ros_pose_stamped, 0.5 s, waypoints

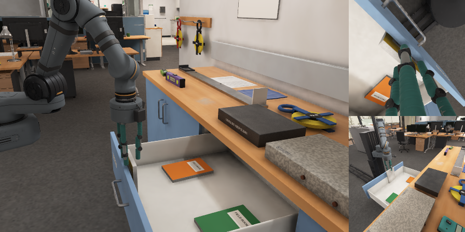R 358 -324 192, 0 0 -100, -95 33 0, 44. Base. Camera -55 -1080 649, 59 73 -35, 78 -63 0
pose: {position: {x: 0.3575, y: -0.3241, z: 0.1924}, orientation: {x: -0.581, y: 0.814, z: 0.002, w: 0.001}}
gripper: {position: 0.0437}
base: {forward: 0.0000, left: 0.0000, turn_left: 0.000}

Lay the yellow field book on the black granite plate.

pose: {position: {x: 0.3571, y: -0.3241, z: 0.1872}, orientation: {x: -0.579, y: 0.815, z: 0.002, w: 0.000}}
gripper: {position: 0.0037}
base: {forward: 0.0002, left: -0.0001, turn_left: 0.000}
